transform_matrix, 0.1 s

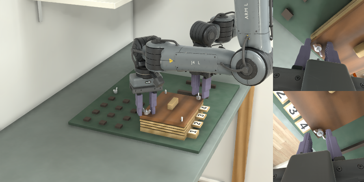R 191 -9 97, 0 0 -100, 94 -35 0, 32. L 317 162 83, 0 0 -100, -78 -63 0, 33. Base. Camera -207 1351 737, 39 -83 -41, -91 -42 -1
right matrix: 0.353 0.935 -0.003 0.191 0.935 -0.353 0.004 -0.009 0.003 -0.004 -1.000 0.097; gripper: 0.032
left matrix: 0.631 -0.776 -0.002 0.317 -0.776 -0.631 -0.001 0.162 0.000 0.002 -1.000 0.083; gripper: 0.033
base: 0.000 0.000 0.000

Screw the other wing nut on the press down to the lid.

right matrix: 0.346 0.938 0.001 0.188 0.938 -0.346 0.002 -0.014 0.002 0.001 -1.000 0.097
left matrix: 0.630 -0.776 -0.002 0.316 -0.776 -0.630 0.001 0.162 -0.002 0.000 -1.000 0.077; gripper: 0.032
